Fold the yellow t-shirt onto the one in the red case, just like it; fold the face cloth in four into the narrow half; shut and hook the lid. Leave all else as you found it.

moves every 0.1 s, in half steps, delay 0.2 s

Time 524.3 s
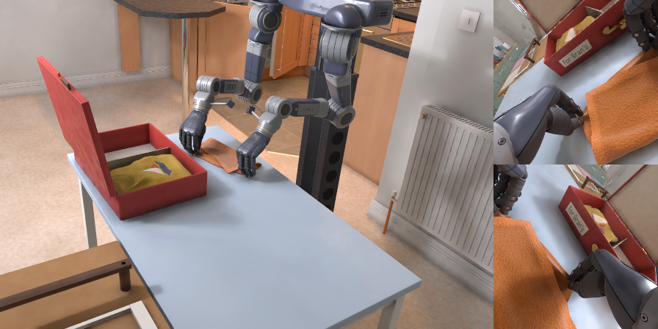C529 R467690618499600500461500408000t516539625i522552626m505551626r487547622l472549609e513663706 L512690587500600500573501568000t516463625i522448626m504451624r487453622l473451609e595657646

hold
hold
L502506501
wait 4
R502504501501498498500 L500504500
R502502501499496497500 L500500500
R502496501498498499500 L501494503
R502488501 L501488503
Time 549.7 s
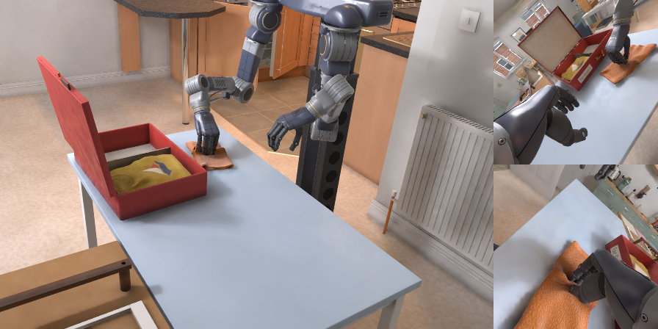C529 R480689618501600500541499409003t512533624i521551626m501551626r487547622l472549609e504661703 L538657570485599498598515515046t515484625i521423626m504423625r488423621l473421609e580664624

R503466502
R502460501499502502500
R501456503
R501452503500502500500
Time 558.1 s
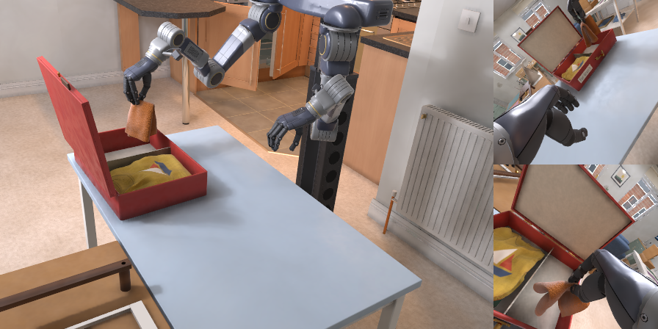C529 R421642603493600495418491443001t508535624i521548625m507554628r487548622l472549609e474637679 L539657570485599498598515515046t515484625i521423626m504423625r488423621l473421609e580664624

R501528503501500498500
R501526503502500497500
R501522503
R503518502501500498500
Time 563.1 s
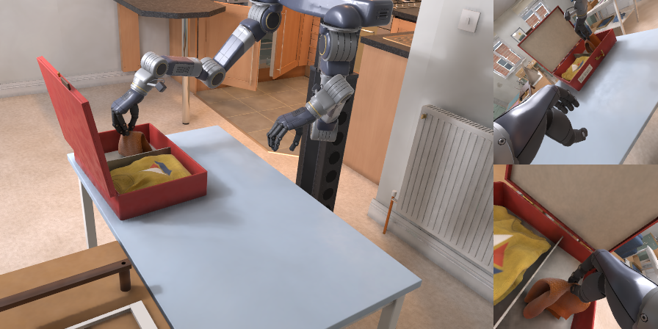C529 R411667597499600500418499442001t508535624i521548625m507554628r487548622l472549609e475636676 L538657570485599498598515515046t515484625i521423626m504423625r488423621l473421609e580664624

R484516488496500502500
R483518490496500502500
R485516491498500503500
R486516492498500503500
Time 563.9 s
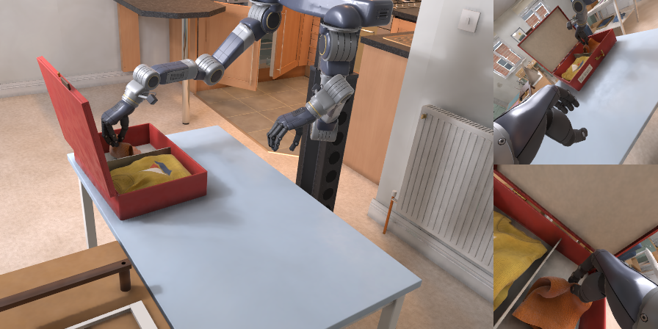C529 R403675591495600496418494443001t508535624i521548625m507554628r487548622l472549609e474632672 L538657570485599498598515515046t515484625i521423626m504423625r488423621l473421609e580664624

R488518493
R489518496496500502500
R491516495495500504500
R491514495497500505500
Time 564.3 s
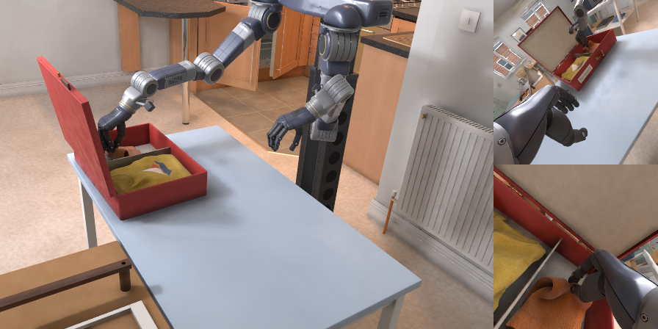C529 R400679589493600494419491443001t508535624i521548625m507554628r487548622l472549609e474630670 L539657570485599498598515515046t515484625i521423626m504423625r488423621l473421609e580664624

R491510495497500505500
R491510495
R493512496498500503500
R493510496497500505500
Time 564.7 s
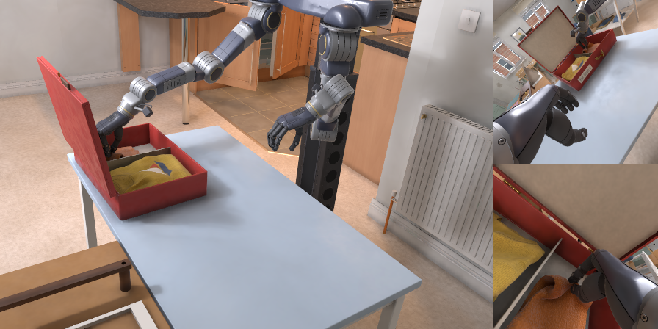C529 R398683587490599492419487443001t508535624i521548625m508554628r487548622l472549609e474628668 L539657570485599498598515515046t515484625i521423626m504423625r488423621l473421609e580664624

R493508496497500505500
R495506497
R498504499499500502500
hold
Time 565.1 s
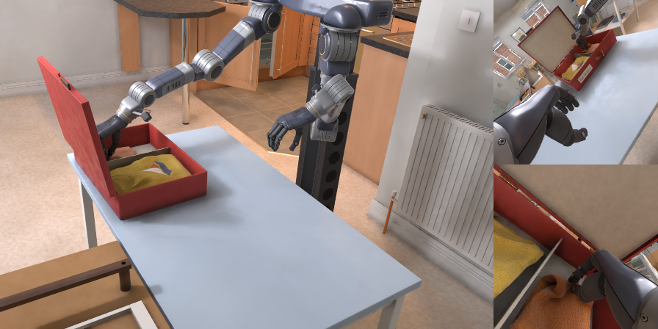C529 R396685586487599491419484443001t508535624i521548625m508555628r487548622l472549609e474626666 L539657570485599498598515515046t515484625i521423626m504423625r488423621l473421609e580664624

hold
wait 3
R501500505
hold
hold
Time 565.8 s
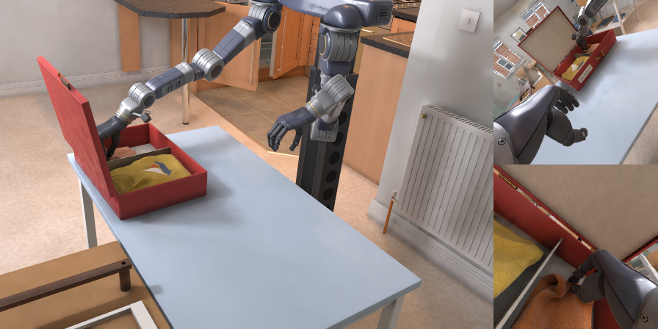C529 R396685586487599491419484443001t508535624i521548625m508555628r487548622l472549609e474626666 L539657570485599498598515515046t515484625i521423626m504423625r488423621l473421609e580664624

hold
R501498503t510534485i498484492m497484492r500501500l500502500
R499498502497500501500t508517494i500498498m497496496r500507500l498509501
R500496500t508497499i500514501m499510498r499518500l499519501
R501496503499500502500t507489500i499516500m502514498r500519500l500521500
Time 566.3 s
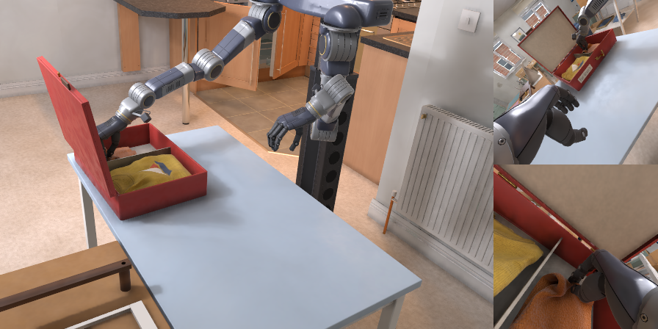C529 R396685586486599490419483444002t508536624i522550625m502556628r487552622l471554610e473626666 L539657570485599498598515515046t515484625i521423626m504423625r488423621l473421609e580664624

Rt508486501i499519500m502512497r501514500l501514499
R501494503499500502500t504488501i499516499m501508499r501507499l501506499
R502492501t502494501i500507500m500503500
R503492502t500498500i501500500
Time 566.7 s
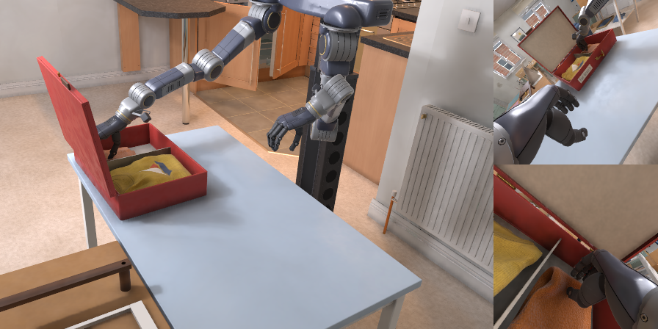C529 R395684586485598489419482444030t516524624i521570625m504569625r488569622l472571609e473626666 L538657570485599498598515515046t515484625i521423626m504423625r488423621l473421609e580664624

R505490503t499502500
R504486505
R502484504t499502500i500499500
R502484504
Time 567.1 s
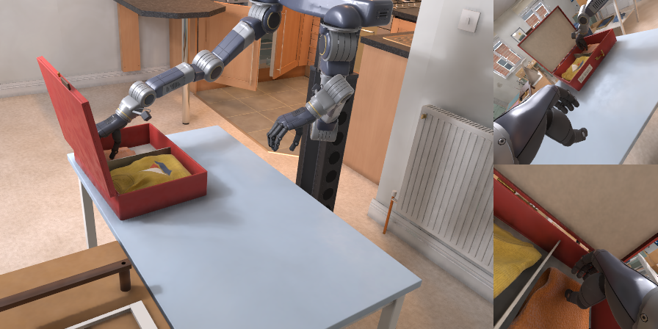C529 R396682586485598489419482444031t516524624i522570625m504570626r488570621l472572609e474628668 L538657570485599498598515515046t515484625i521423626m504423625r488423621l473421609e580664624

R504482505
R506482506
R508478507
R509476508
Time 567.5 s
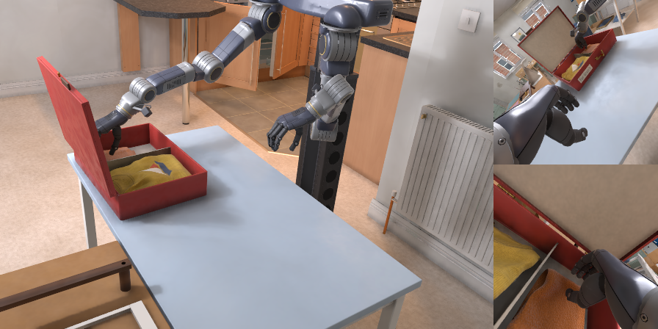C529 R396679587485598489419482444030t515524624i521570625m504570626r488570621l472572609e474629669 L538657570485599498598515515046t515484625i521423626m504423625r488423621l473421609e580664624

R511474509
R513474510
R514472511
R516468512e496508514
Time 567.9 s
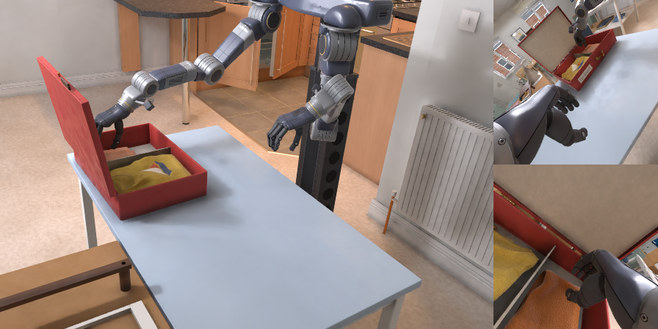C529 R398673588485598489419482444030t515524624i521570625m504570626r488570621l472572609e474632672 L539657570485599498598515515046t515484625i521423626m504423625r488423621l473421609e580664624

R516468512
R516468512
R512480507
hold
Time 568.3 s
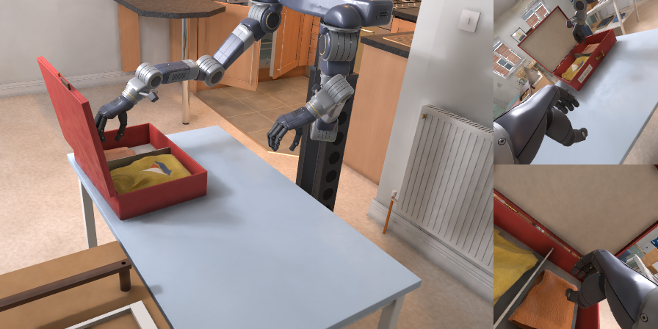C529 R402666591485598489420482444030t515524624i521570625m504570626r488570621l472572609e474635675 L538657570485599498598515515046t515484625i521423626m504423625r488423621l473421609e580663624

R501498503
hold
R501496503t500496500i500504500m500504500r500504500l500505500 Lt500495500i500505500m500504500r500504500l500504500
R503484502t500487500i500513500m500513500r500513500l500513500 L498496499500498500500m500505500r500505500
R507470504497500501500t500479500i500520500m500516500r500518501l500517500 L494490499t500498500i500501500m500500501l500504500
R515468506496498502500t500475500i500525500m500523500r500524500l500519497 L487484495502498501500t500492499i500504500m500501500
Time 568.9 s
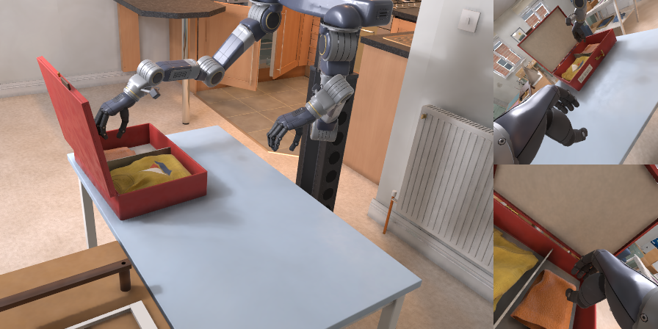C529 R402665591485598489419482444034t515522624i521572625m504572626r488572621l472574609e474635675 L538657570485599498598515515041t515482625i521425626m504425625r488425621l473423609e580664624

R520474510496496502500t500475498i499522499m500524500r500522500l501516494 L482478492502496501500t500499500i500501500
R525476513495496504500m500519499l501511495 L475472487503494499500t500494499i500505499m500503499
R531480514494494506500r500508500l500507496 L467466485504492500500t500502500i500499500m500502500
R537482515492492505500i500504499r500505500l499506497 L462460482504490500500i500499500
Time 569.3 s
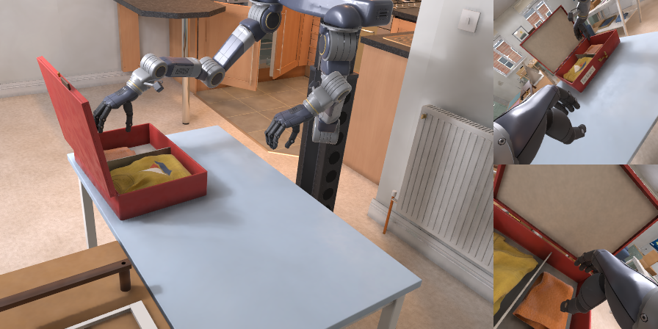C529 R405659592484598486421479443092t515493624i521601625m504600626r487600622l473596606e475638678 L535653568485599498597515518034t515477624i521429626m504427625r488428621l473426609e581664616

R541482517492492505500t500499500l498506497 L458454477503490502500
R544486519491492507500 L453450474505488503500
R548488521490490508500 L448448474506488501500
R551490523489490507500 L444446473506488501500
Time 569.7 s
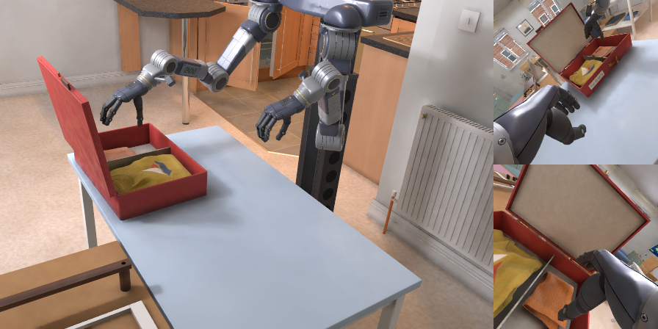C529 R415655596479596479426471439096t515488623i521606624m504606625r487607622l472604602e480646685 L524642562484599501595515527034t515478624i521428625m504428625r488428621l473426609e581661597

R554492523489490507500 L442444472506486501500
R557494525489488507500 L438442470506484501500
R559496526488488509500 L435442468508484502500
R561498527488488509500 L434442466508484502500
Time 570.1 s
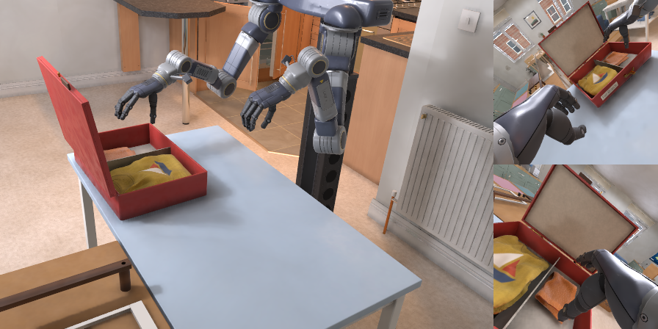C529 R426653600476592469433461437096t515488623i521606624m504606625r487607622l472605602e490654693 L511630555484599505592513538035t515478624i521428625m504428625r488428621l473426609e574651577

R564500526488488509500 L433442465508484502500
R563502528488486509500 L430442465508484502500e451438450
R565504527488486509500 L430442465506484501500
R565506527488488509500 L430446465506482501500
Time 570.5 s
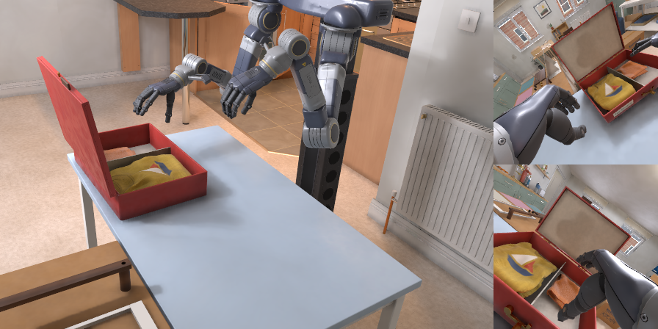C529 R438653604472587459442451435096t515488623i521606624m504606625r487607622l472605602e504661702 L497619548483598510587511548035t515478624i521428625m504428625r488428621l473426609e562638564

R563508528486488508500 L430448465508482502500
R563510528485486510500 L432452466508484502500
R564510526487486511500 L433454465506484501500
R562510525488488509500 L434458466505484503500
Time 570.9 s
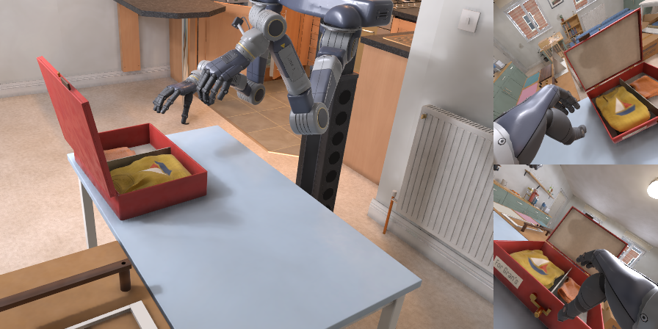C529 R454654611471579446454439436096t515488623i521606624m504606625r487607622l472605602e524664710 L479606539481597514579507560035t515478624i521428625m504428625r488428621l473426609e550623558

R559512526488488509500 L436462467505484503500
R556514524488488509500 L438466468506484501500
R554514523489488510500 L441468470506486501500
R551516523490488508500e553478529 L445474472506486501500
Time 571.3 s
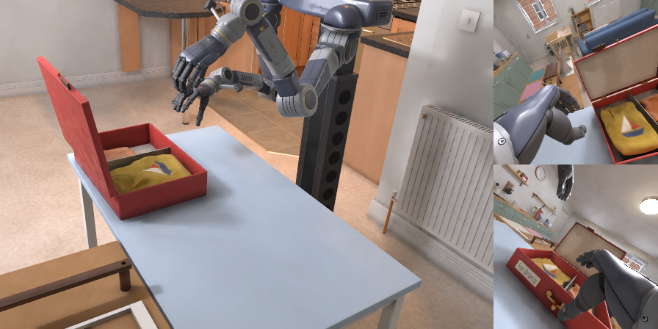C529 R466656615470572437463431438096t515488623i521606624m504606625r487607622l472605602e543661716 L466598533478596517573504569035t515478624i521428625m504428625r488428621l473426609e540610557

R549518522490488508500 L446478473503486502500
R544518519490490508500 L452482476503488502500
R541518517491492507500 L458486477504490500500
R537516515492492505500 L463488480503492502500
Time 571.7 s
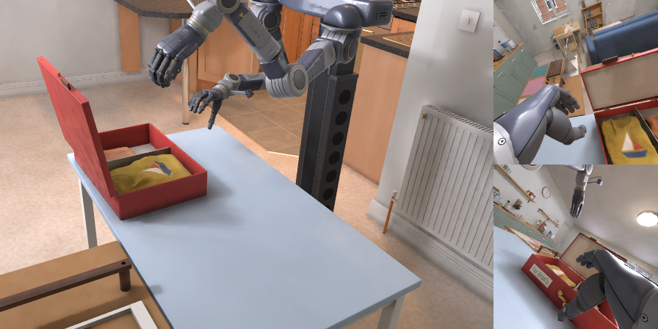C529 R478660620471564429473424441096t515488623i521606624m504606625r487607622l472605602e554656724 L452592526476595519564501577035t515478624i521428625m504428625r488428621l473426609e533597560

R531516514492492505500 L466492482503492502500
R525510513493494503500 L474494485502492501500
R520502510495496504500 L479496488500494500500
R515498506 L485498494500496500500
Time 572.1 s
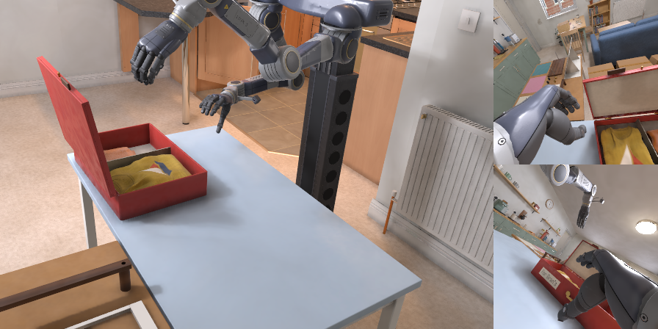C529 R484664622473560425478420444096t515488623i521606624m504606625r487607622l472605602e559652727 L444590522474594521560498580035t515478624i521428625m504428625r488428621l473426609e528587563

R511498504 L492498498
R505498503
hold
hold
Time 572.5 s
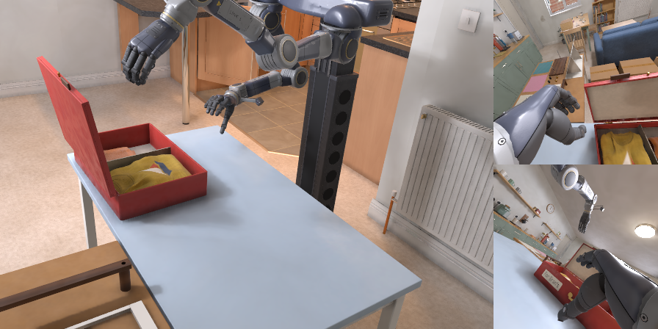C529 R487663623473558424480419445096t515488623i521606624m504606625r487607622l472605602e561651728 L441590520474594521558498581035t515478624i521428625m504428625r488428621l473426609e527584564

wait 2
L502498504
R502500501497500501500
L502498504
R501500503500500500500
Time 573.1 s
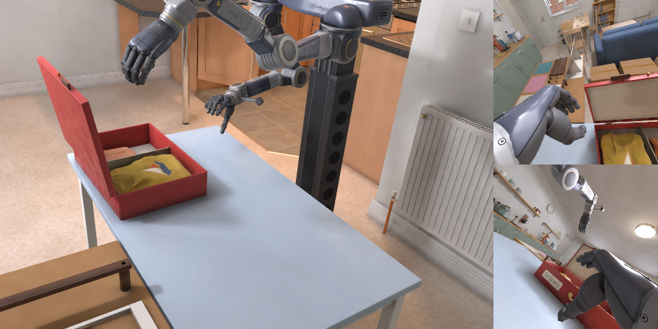C529 R487663623473558423481419445096t515488623i521606624m504606625r487607622l472605602e561651727 L441590520474594521558498581035t515478624i521428625m504428625r488428621l473426609e527584564

hold
hold
R502498501 B504504494
B512513481
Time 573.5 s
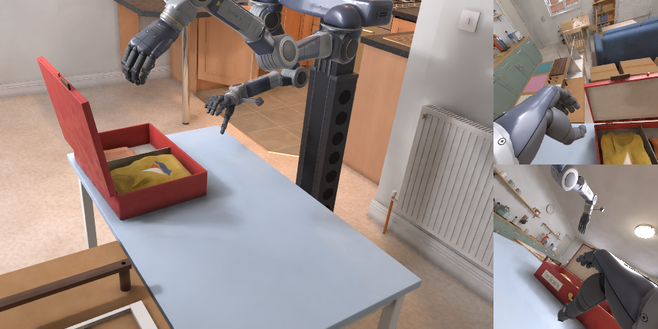C529 R487663623473558423481419445096t515488623i521606624m504606625r487607622l472605602e561651727 L441590520474594521558498581035t515478624i521428625m504428625r488428621l473426609e527584564

L500502500502500501500 B523524465
L498506492 B533533452
B538537445
B539538444
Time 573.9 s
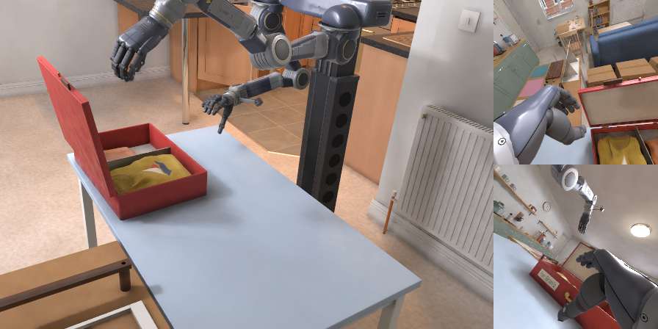C529 R481663621467558425477418447096t515488623i521606624m504606625r487607622l472605602e563651715 L428589522475594523564499577035t515478624i521428625m504428625r488428621l473426609e514584556

B535535448
B528528457
B519519471
B508508487
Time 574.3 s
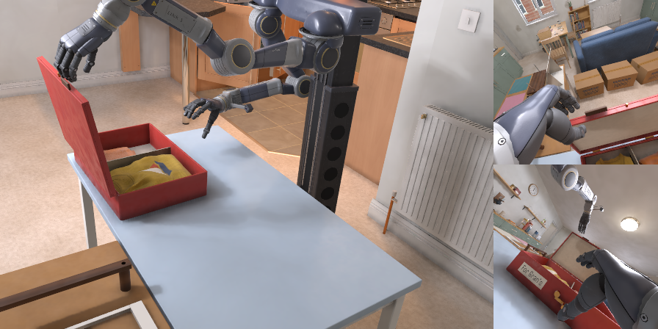C529 R467664612455558432468419451096t515488623i521606624m504606625r487607622l472605602e565651694 L398591523480594528576498565035t515478624i521428625m504428625r488428621l473426609e490584545

hold
hold
hold
hold
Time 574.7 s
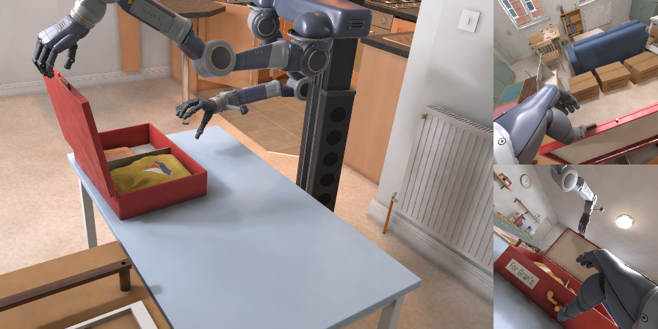C529 R464663612453558434466419453096t515488623i521606624m504606625r487607622l472605602e565650692 L392589526480594528578498562035t515478624i521428625m504428625r488428621l473426609e487584544

hold
hold
hold
hold
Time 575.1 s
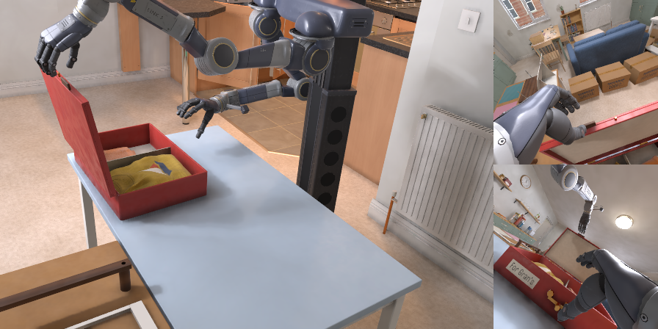C529 R464663612453558434466419453096t515488623i521606624m504606625r487607622l472605602e564651692 L392590525480594528578498562035t515478624i521428625m504428625r488428621l473426609e487584544

hold
hold
hold
hold
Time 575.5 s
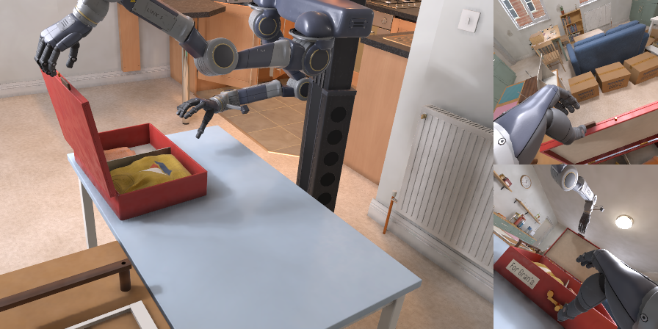C529 R464663612453558434466419453096t515488623i521606624m504606625r487607622l472605602e564651692 L392590526480594528578498562035t515478624i521428625m504428625r488428621l473426609e487584544

hold
hold
hold
hold
hold
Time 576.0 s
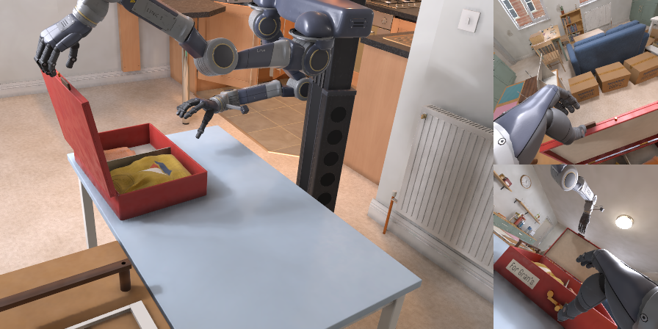C529 R464663612453558434466419453096t515488623i521606624m504606625r487607622l472605602e564651691 L392590525480594528578498562034t515478624i521428625m504428625r488428621l473426609e487584544

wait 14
Lt500496500i500505500m500505500r500504500l500505500
L502504504
L504508505t500496500i500505500m500505500r500505500l500505500
L505510503t500496500i500503500l500503500
L503508502t500493499i500504499m500502499r500502500
L502510504t500499500i500502500m500501500
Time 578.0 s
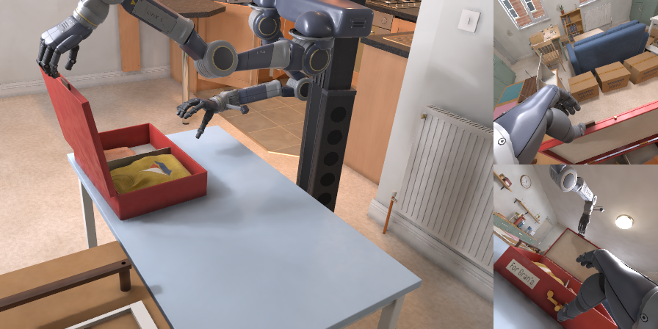C529 R464663612453558434466419453096t515488623i521606624m504606625r487607622l472605602e564651691 L392592526480594528578498562023t515473624i521434625m504434625r488433621l473432609e487586544

L504510505t500492498i500505499m500503499
L505510503t499502501i500499501m500500501
L503510502i500498500m500499500
L502508504t500504501
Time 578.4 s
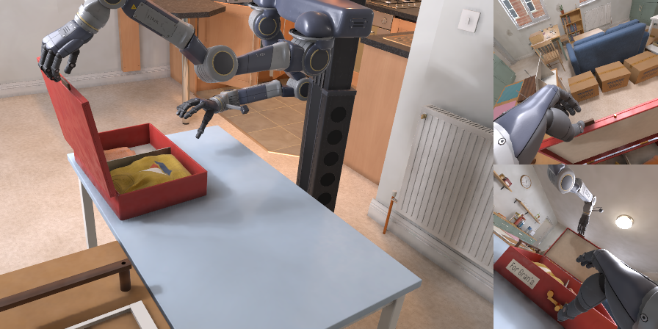C529 R464663612453558434466419453096t515488623i521606624m504606625r487607622l472605602e564651691 L393594526480594528578498562016t515468623i521438625m504436625r488434621l473432609e487589543

L504508505
L505510503
L503510502
L502508504
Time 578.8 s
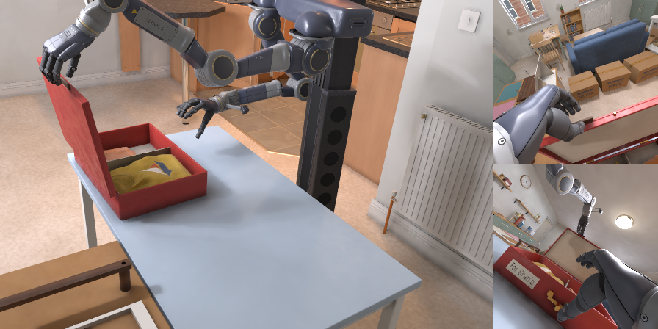C529 R464663612453558434466419453096t515488623i521606624m504606625r487607622l472605602e564651691 L393596527480594528578498562022t515471624i521435625m504434625r488434621l473432609e487592543

L502510504
L505510503
L505508503
L502508504
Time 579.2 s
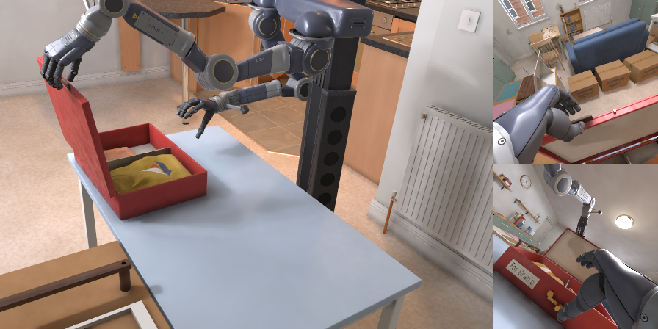C529 R464663612453558434466419453096t515488623i521606624m504606625r487607622l472605602e564651691 L393599527480594528578498562022t515471624i521435625m504434625r488434621l473432609e488594543

L502508504500502500500
L502506504
hold
hold
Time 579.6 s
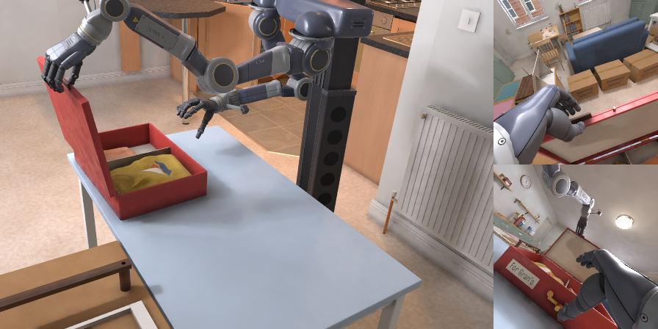C529 R464663612453558434466419453096t515488623i521606624m504606625r487607622l472605602e564651691 L393601527480594528579498562022t515471624i521435625m504434625r488434621l473432609e488596542

hold
L502498501t499499500i500501500m500501500r500501500l500502500
L500498500497498501500t500496500i500504500m500504500r500504500l500505500
L503496502r500504500l500504500
L508496507499500502500t500497499i499500500m500499500r500505500l500504500
L514496508498502503500t501489497i500503499m500500499
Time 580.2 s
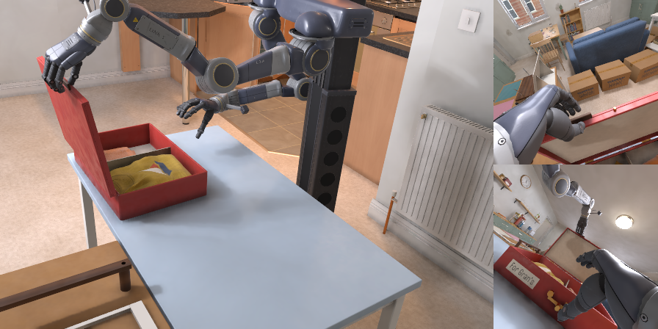C529 R464663612453558434466419453096t515488623i521606624m504606625r487607622l472605602e564651691 L393600527480594527578499562016t515470624i521438625m504438625r488437621l473436609e488596543

L517496510498502503500t502480493i500509497m500505498r500501500l499500500
L518494513498502503500t502478492i500512496m500507498r500499500l500499500
L520494517498502503500r500503499l500502500
L525492520497502505500t500495498i499506498m500502500r500502499l500504500
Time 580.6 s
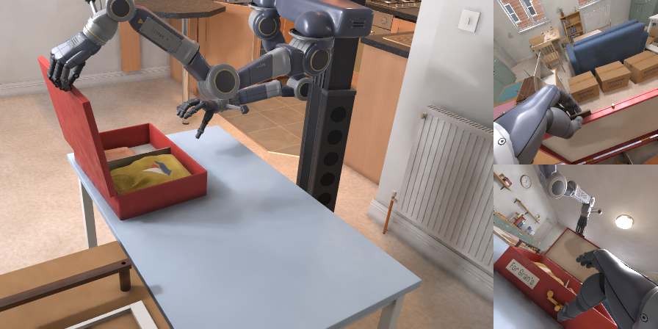C529 R464663612453558434466419453096t515488623i521606624m504606625r487607622l472605602e564651691 L396600529478594525579502561001t516457621i521441624m504440624r488439621l472437609e489601541

L531492523497502505500t500497499r500501500
L532494524496502507500t500498500i500504499m500501500
L534496525496504507500t500498500l500501500
L536498526494504506500t500499500i500502500
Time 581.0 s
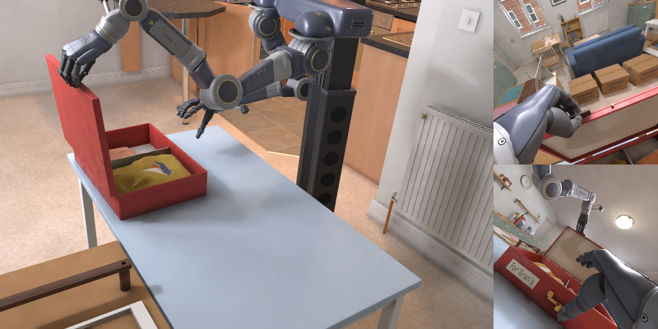C529 R464663612453558434466419453096t515488623i521606624m504606625r487607622l472605602e564651691 L403599534473594523580508560003t516458622i521441624m504440624r488440621l472441609e492608540

L535500528494502506500t500501500l500501500
L536502529496502507500t500502501i500501500m500500501
L538504530496504507500t500503501m500499501e519532495
L539504528496504507500t500503501i500499500
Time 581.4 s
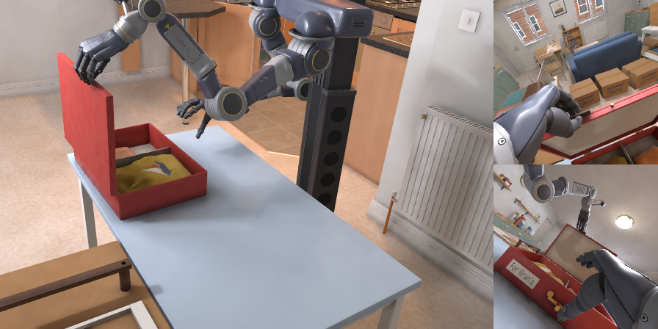C529 R464663612453558434466419453096t515488623i521606624m504606625r487607622l472605602e564651691 L410599539469593520580515558005t516461623i521441625m504440625r488440621l472442609e495616540

L541504529495504509500l500501500
L541506529494504510500t499505501i500498501r500499500l500495500
L539508528496504511500
L530506520498502508500r500499500
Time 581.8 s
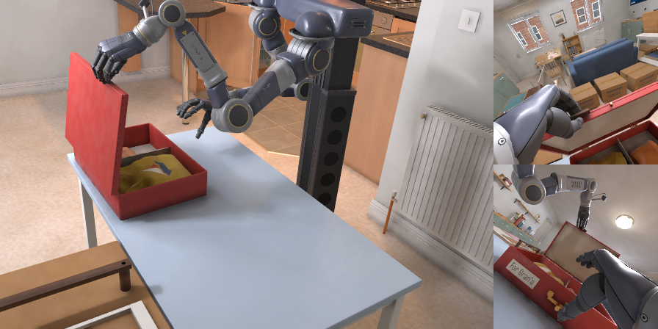C529 R464663612453558434466419453096t515488623i521606624m504606625r487607622l472605602e564651691 L418600544463591517581522555009t515463623i521440625m504440625r488440621l472441609e500624540

L514502511
hold
hold
L502498501500500500500
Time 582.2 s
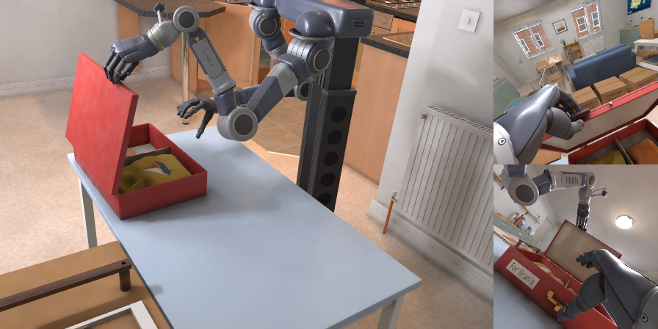C529 R464663612453558434466419453096t515488623i521606624m504606625r487607622l472605602e564651691 L421601547460590516580526554012t515467624i521439626m504439625r488439621l473437609e503628541

hold
hold
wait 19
L513502510498502503500
L523504516499504506500
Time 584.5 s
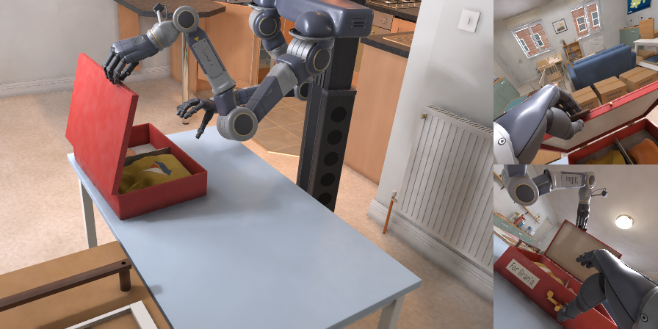C529 R464663612453558434466419453096t515488623i521606624m504606625r487607622l472605602e564651691 L421601547460590517580526554012t515467624i521439626m504439625r488439621l473437609e503628541

L526506518498504508500
L528508519497502510500
L530512520497502510500
L532514521495504509500
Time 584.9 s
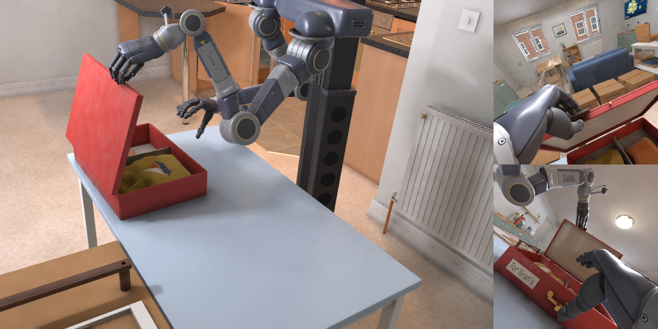C529 R464663612453558434466419453096t515488623i521606624m504606625r487607622l472605602e564651691 L426602550456588516580530552012t515467624i521439626m504439625r488439621l473437609e507634542

L532514524495504509500
L532516524497504510500
L533520522497504510500
L535522523494504510500
